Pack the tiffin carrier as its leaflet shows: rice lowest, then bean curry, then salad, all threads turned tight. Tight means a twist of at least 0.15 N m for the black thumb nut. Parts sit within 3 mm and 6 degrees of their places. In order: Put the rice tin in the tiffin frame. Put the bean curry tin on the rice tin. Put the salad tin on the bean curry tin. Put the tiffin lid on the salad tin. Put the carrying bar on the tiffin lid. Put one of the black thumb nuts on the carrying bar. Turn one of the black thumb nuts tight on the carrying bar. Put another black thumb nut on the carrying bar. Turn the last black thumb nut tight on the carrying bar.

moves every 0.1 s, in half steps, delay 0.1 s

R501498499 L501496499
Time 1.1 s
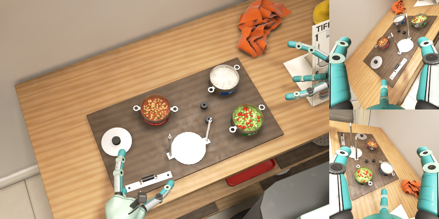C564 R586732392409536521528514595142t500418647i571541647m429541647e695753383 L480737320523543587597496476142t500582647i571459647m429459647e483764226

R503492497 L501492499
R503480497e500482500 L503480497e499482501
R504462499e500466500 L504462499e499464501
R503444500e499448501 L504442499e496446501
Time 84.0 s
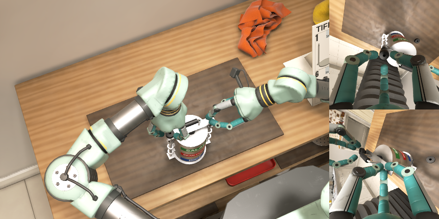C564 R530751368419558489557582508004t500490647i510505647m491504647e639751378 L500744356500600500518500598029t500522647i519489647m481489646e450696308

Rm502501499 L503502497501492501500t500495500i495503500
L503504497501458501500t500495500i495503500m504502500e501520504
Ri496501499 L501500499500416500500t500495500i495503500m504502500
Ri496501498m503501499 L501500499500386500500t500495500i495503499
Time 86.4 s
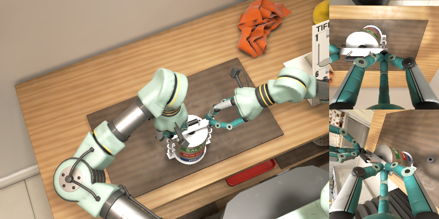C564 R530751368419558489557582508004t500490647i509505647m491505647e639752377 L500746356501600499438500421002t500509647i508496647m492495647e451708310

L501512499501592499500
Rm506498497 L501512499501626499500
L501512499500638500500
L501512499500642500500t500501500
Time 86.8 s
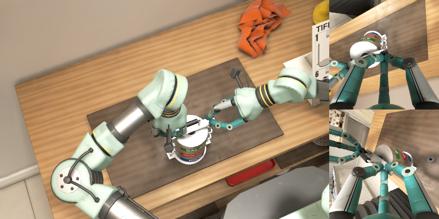C564 R530751368419558489557582508004t500490647i509505647m491505647e639752377 L500746356500600500402500479002t500509647i508496647m492495647e450703309

L501512499499642499500i501499500
L501512499499644499500i501499500
Ri493499497 L500510497500642497500
L502510496500644497500
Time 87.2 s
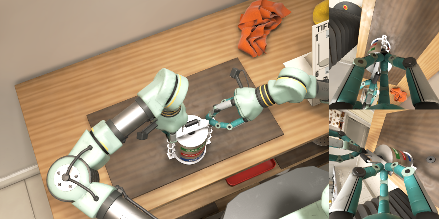C564 R530751368419558489557582508004t500490647i509505647m491505647e639752377 L500746356501600499419501559002t500509646i508496646m492496646e450697308

L502510496500642497500
Rm507498497 L502510496500644500500m499499501
L502510496500642500500t500501501
L502510496499644499500i501499501
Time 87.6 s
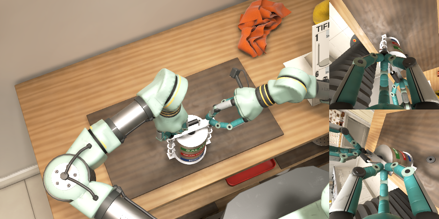C564 R530751368419558489557582508004t500490647i509505647m491505647e639752377 L500746356500600500489500599002t500509646i508495646m492496646e450692307

L500510497499642499500
L500510497499644499500
L502510496499642499500m499499501
L502510496499644499500
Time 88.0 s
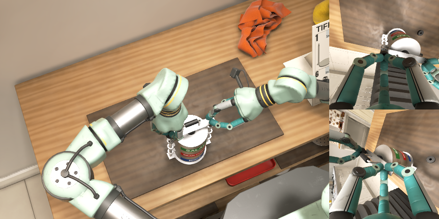C564 R530751368419558489557582508003t500490647i508505647m491505647e639752377 L500746356500600499567500575002t500509646i508495646m492496646e450687306

Rm508498497 L502510496499642499500
Ri493499497 L500510497500642497500t500502502i501499502
L500510497500642497500
L500510497500644497500
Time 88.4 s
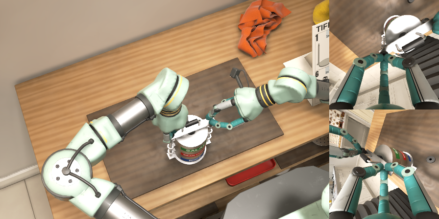C564 R530751368419558489557582508003t500490647i509505647m491505647e639752377 L500746356501600499600499501002t500508647i507495647m492496647e451683306

L500512497500644500500t500503501m499498501
Rm508498496 L499512496500644500500
L500512497500642500500m499498501
L500512497499642499500i503499501
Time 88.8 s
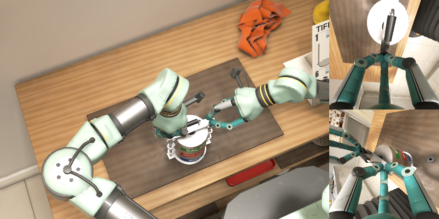C564 R530751368419558489557582508003t500490647i509505647m491505647e639752377 L500747356500600500568500426002t500509646i507495646m491496646e452679305

L500510497499636499500
L500510497499598499500t500503501
Ri492499497 Lt500503502i503499502
Rm508498496 L500510497m499497502
